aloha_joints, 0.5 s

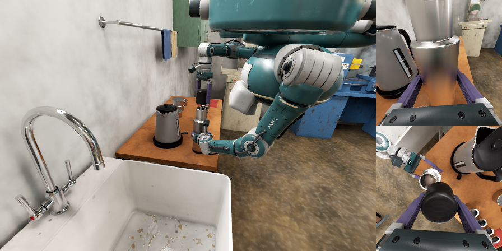R joints 96 58 -93 119 94 -91 -164, 299 -209 1090, 0 0 -100, 70 -72 0, 72. L joints 10 -10 -31 55 89 -40 74, 302 -178 909, 25 -93 -26, -97 -26 0, 72. Torso joints 679. Camera 210 643 1357, 17 -88 -44, -98 -20 2
[0.170, -0.173, -0.540, 0.960, 1.549, -0.693, 1.291, 0.90, 1.681, 1.015, -1.621, 2.075, 1.638, -1.582, -2.856, 0.90, 0.679]

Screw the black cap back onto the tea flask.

[0.169, -0.172, -0.541, 0.963, 1.547, -0.693, 1.295, 0.80, 1.664, 0.846, -1.602, 2.060, 1.646, -1.580, -2.863, 0.78, 0.679]
